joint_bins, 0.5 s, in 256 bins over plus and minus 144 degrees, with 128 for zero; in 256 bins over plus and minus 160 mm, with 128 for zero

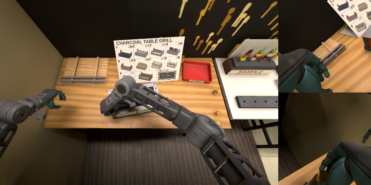R joints 45 3 -66 74 74 -72 -60, 407 153 138, -1 3 -100, -45 89 3, 20, tips 15 28 124, 24 63 125, 6 63 125, -10 43 56. L joints -25 54 15 120 50 -57 8, 436 411 193, 0 0 -100, -99 16 0, 24, tips 15 -27 124, 24 -67 125, 6 -66 125, -10 -40 66. Torso joints 723. Base. Head 1 66. Camera 219 1 824, 40 0 -91, 1 -100 0

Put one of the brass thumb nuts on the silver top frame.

128 128 128 127 128 128 127 43 127 118 131 129 134 129 127 133 129 128 128 128 128 128 128 128 128 128 128 64 128 128 128 128 128 128 128 128 128 128 128 128 128 128 128 128 128 128
